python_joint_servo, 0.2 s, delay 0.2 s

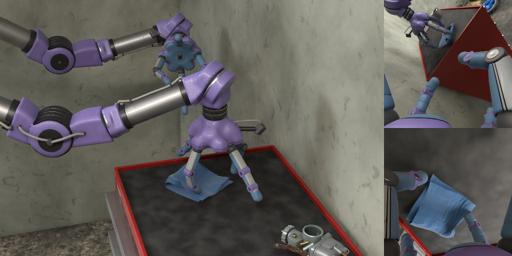R joints 57 5 54 59 -141 -161, 763 -304 34, 4 2 -100, -83 -55 -5, 106, tips 0 -63 178, 145 0 158, 0 63 179, -141 0 162. L joints 49 9 54 127 -127 52, 720 104 128, -5 -96 -28, -99 7 -7, 60, tips 0 40 179, 146 0 157, 0 -40 179, -146 0 158. Camera 533 -1660 905, 11 88 -47, 99 -12 0
right.servo_j([1.000, 0.081, 0.950, 1.026, -2.460, -2.812])
right.gripper.move(0.106)
right.move_thumb(0.000, -0.063, 0.178)
right.move_index(0.145, 0.000, 0.158)
right.move_middle(0.000, 0.063, 0.179)
right.move_ring(-0.141, 0.000, 0.162)
left.servo_j([0.863, 0.161, 0.939, 2.220, -2.222, 0.902])
left.gripper.move(0.060)
left.move_thumb(0.000, 0.040, 0.179)
left.move_index(0.146, 0.000, 0.157)
left.move_middle(0.000, -0.040, 0.179)
left.move_ring(-0.146, 0.000, 0.158)

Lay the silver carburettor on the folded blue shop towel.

right.servo_j([1.017, 0.080, 0.936, 1.047, -2.498, -2.785])
right.move_thumb(0.000, -0.063, 0.179)
right.move_index(0.146, 0.000, 0.158)
right.move_middle(0.000, 0.062, 0.179)
right.move_ring(-0.144, 0.000, 0.159)
